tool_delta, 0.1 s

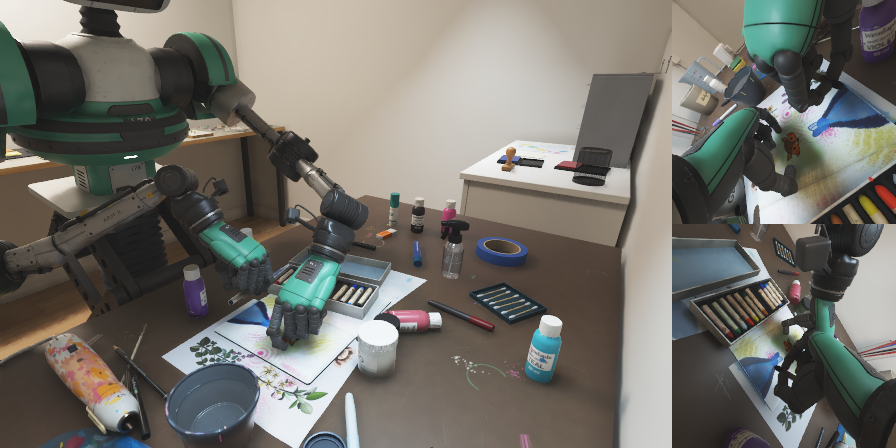R -153 354 544, -4 100 -9, 98 3 -20, 0, tips 18 36 106, 19 53 108, 6 45 63, -11 43 56, -22 42 51. L -61 399 496, -1 100 -3, 58 3 82, 37, tips 15 -12 112, 15 -83 114, 6 -44 74, -10 -40 66, -22 -39 60. Base. Camera 406, 0 37 93, 100 0 0

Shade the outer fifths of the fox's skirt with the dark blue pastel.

R489498501498503483501t502517491i504483485r500500500l500500500 L502503513497501500504t502502501i499495502m500500500r500500500l500500500 B500500500
